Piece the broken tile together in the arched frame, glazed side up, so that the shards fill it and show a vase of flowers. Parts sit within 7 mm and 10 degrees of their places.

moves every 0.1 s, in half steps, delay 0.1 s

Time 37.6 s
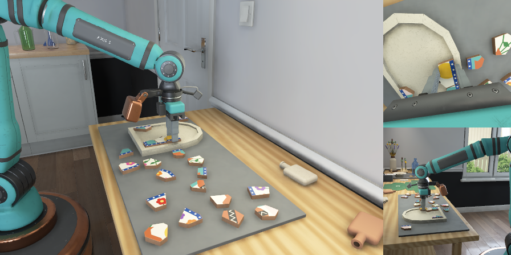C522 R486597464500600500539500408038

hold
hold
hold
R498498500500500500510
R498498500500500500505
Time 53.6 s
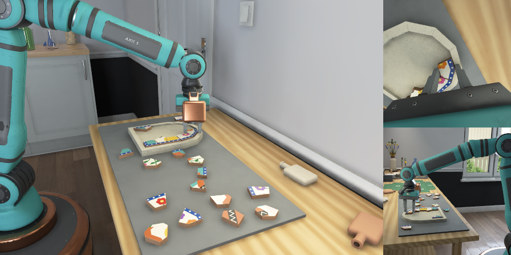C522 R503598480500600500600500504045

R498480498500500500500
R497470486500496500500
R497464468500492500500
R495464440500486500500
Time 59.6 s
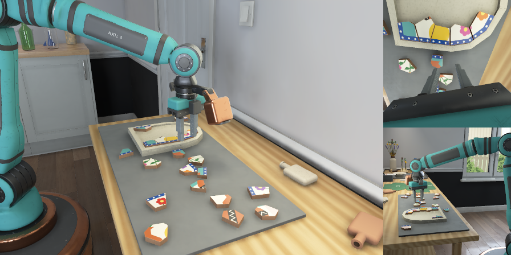C522 R499590451500600500573500569040

R498496500500500500500
R496496498
R497496484500504500500
R496496464500510500500
R497498432500520500500
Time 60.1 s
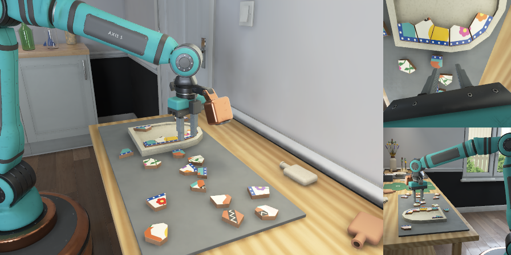C522 R499590450500600500573500568040

R496502404500526500514
R495508388500530500500
R495512386500530500500
R496514408500526500500
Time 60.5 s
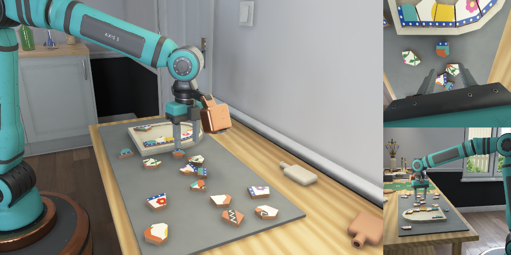C522 R499591437500600500581500558054

R497512434500518500500
R498508464498510500500
R497504482
hold
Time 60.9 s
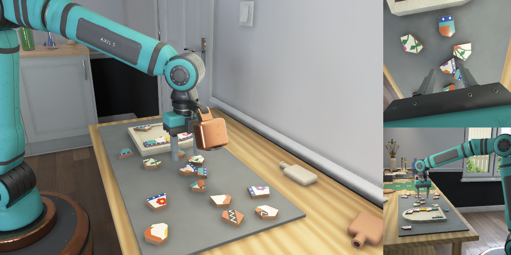C522 R498593424500600501588500548054

hold
hold
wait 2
R502518500500502498500
R504536498
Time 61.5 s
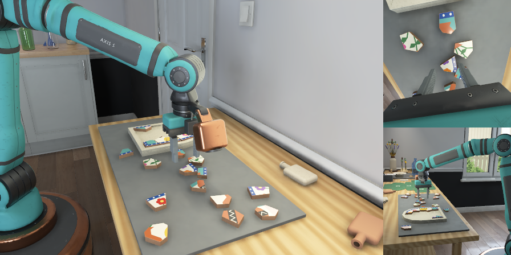C522 R498594423500600500588500547054

R504542498
R500534500
R498520500
R498512500
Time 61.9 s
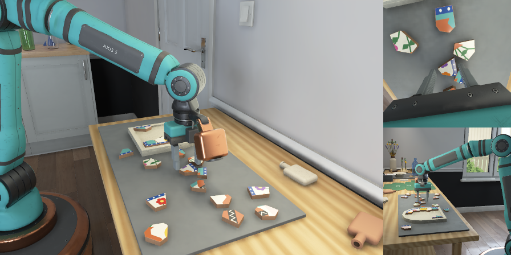C522 R499600423500600500588500547054

R498506500
R498502500500500500486
hold
hold
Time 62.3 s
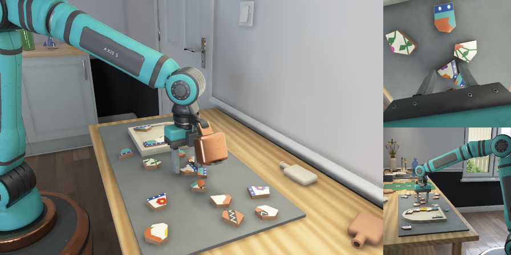C522 R499602423500600500588500547049

hold
R498496500
R498484500
R498474500
R498466500
